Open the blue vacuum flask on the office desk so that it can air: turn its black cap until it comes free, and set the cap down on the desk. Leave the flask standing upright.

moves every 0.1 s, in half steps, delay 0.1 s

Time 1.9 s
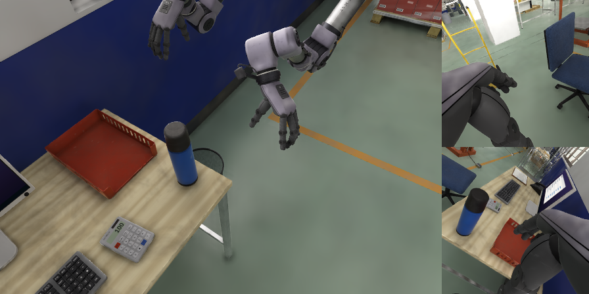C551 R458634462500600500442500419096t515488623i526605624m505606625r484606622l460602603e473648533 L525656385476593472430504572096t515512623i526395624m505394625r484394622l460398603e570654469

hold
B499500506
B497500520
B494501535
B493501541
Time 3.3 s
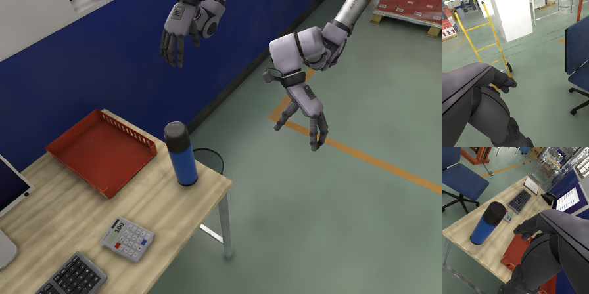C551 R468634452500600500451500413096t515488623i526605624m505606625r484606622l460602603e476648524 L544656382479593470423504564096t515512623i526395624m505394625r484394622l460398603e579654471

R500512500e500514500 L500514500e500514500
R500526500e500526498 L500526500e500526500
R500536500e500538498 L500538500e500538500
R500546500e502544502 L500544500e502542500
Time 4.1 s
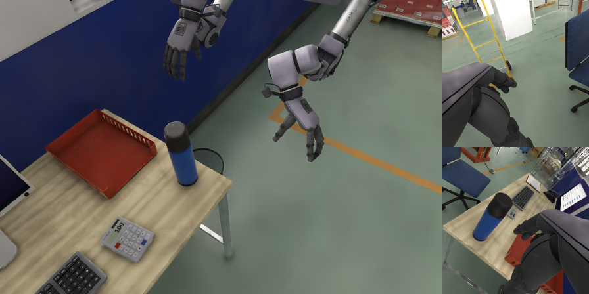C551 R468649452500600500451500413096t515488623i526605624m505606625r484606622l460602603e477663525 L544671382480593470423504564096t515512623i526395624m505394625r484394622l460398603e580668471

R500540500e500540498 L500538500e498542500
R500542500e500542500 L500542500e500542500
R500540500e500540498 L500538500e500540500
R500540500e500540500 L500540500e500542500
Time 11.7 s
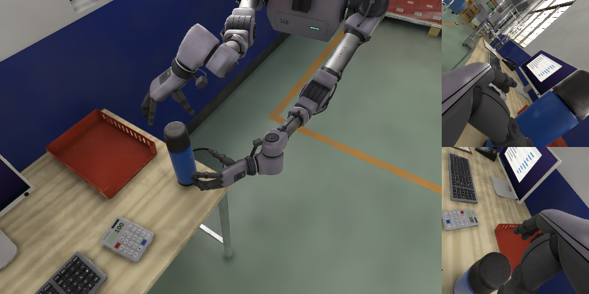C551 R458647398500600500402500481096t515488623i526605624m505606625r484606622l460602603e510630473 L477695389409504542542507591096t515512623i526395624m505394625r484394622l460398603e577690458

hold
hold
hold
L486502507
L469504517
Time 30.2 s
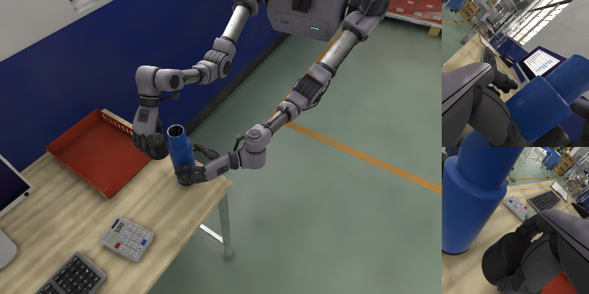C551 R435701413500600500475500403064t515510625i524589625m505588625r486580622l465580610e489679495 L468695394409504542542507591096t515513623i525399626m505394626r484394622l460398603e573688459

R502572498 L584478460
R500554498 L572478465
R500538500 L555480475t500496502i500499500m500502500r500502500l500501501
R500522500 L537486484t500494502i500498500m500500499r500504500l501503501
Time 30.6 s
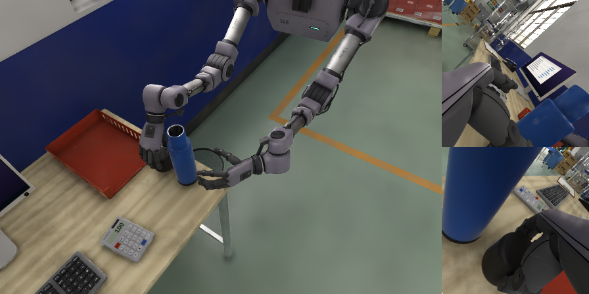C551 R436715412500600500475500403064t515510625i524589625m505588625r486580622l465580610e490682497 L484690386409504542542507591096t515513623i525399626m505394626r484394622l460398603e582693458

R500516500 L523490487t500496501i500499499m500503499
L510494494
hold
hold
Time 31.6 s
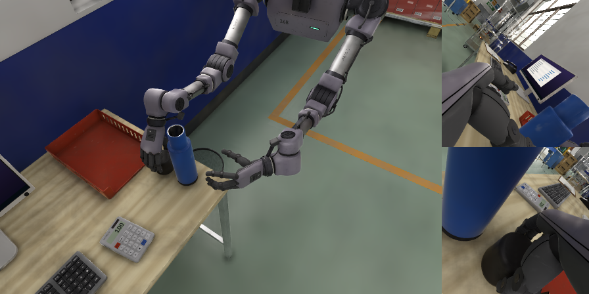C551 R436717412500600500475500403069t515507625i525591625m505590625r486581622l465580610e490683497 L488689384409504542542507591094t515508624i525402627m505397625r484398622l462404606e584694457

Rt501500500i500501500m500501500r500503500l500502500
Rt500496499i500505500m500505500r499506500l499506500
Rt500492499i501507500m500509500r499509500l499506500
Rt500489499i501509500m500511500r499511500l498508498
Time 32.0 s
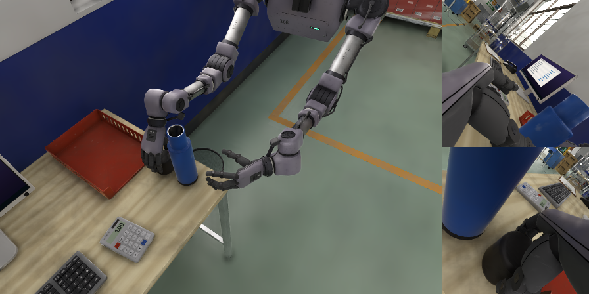C551 R436718412500600500475500403074t516505624i525594625m505593625r486585622l464585610e491683497 L488689384409504542542507591094t515508624i525402627m505397625r484398622l462404606e584694457

Rt500491500i501508500m500509500r499510500l498509497
Rt500496501i500503500m500504500
Rt500499501i500501500r500504500l498507497
R500492500t500497500i500502499m500503499r499506500l499506497
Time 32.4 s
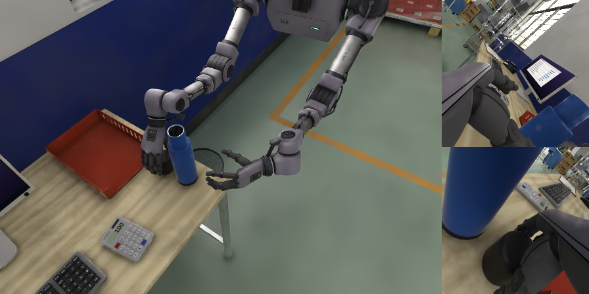C551 R436718412500600500475500403093t515495624i526603625m505603626r485596622l462594607e491683497 L488689384409504542542507591094t515508624i525402627m505397625r484398622l462404606e584694457

R500482502t500496500m500503500r499506500l499506497
R498466502m500503500
R496452502t500498500i500501500m500501500
R494436502i500499501m500499500
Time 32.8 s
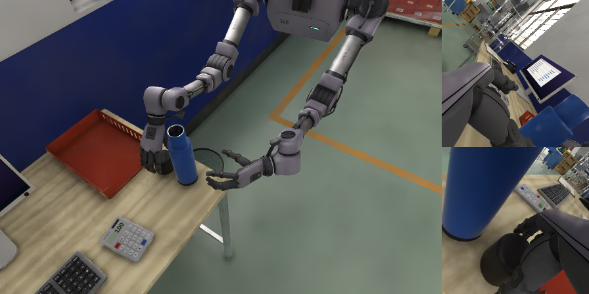C551 R436713412500600500475500403096t515491624i526605624m505606625r484602622l461597606e490681497 L488689384409504542542507591094t515508624i525402627m505397625r484398622l462404606e584694457

R490428506m500498500
R486426509i500497501m500497500
R479426511
R477436513
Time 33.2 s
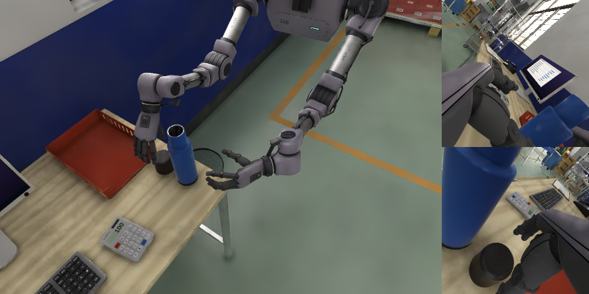C551 R433698414500600500475500403096t515491624i526603625m505604625r484603622l461598605e486676495 L488689384409504542542507591094t515508624i525402627m505397625r484398622l462404606e584694457

R477448515
R483464513
R488476507
R492486504
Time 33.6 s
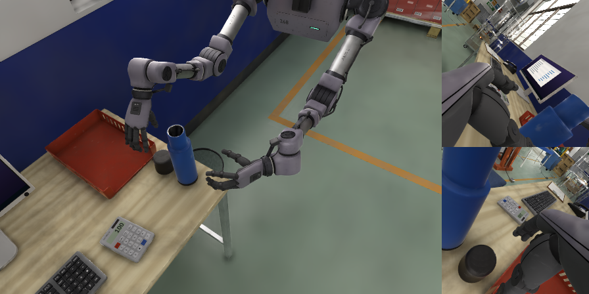C551 R429688416500600500475500403096t515491624i525601626m505603625r484603622l461598605e482672495 L488689384409504542542507591094t515508624i525402627m505397625r484398622l462404606e584694457

R496494502
hold
hold
hold
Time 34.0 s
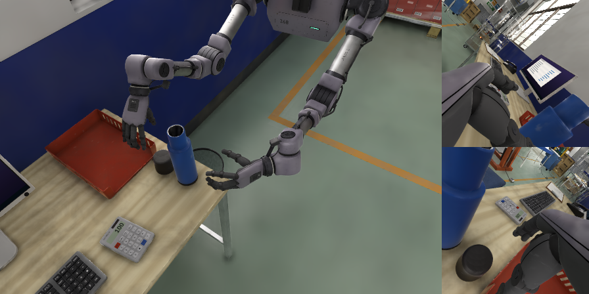C551 R429687417500600500475500403096t515491624i525601626m505603625r484603622l461598605e482672495 L488689384409504542542507591094t515508624i525402627m505397625r484398622l462404606e584694457

hold
hold
hold
hold
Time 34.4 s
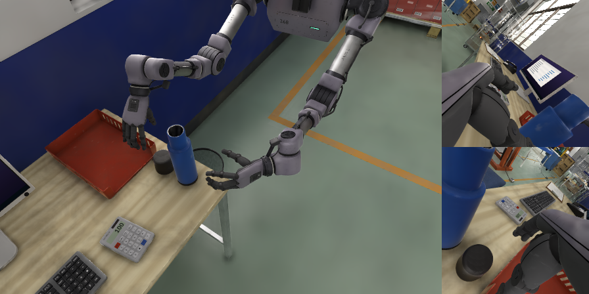C551 R429687417500600500475500403096t515491624i525601626m505603625r484603622l461598605e482672495 L488689384409504542542507591094t515508624i525402627m505397625r484398622l462404606e584694457

hold
hold
hold
hold
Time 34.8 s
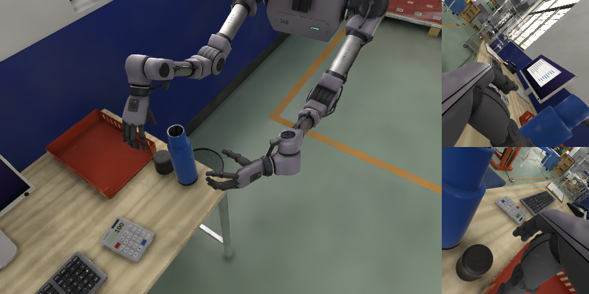C551 R429687417500600500475500403096t515491624i525601626m505603625r484603622l461598605e482672495 L488689384409504542542507591094t515508624i525402627m505397625r484398622l462404606e584694457

done
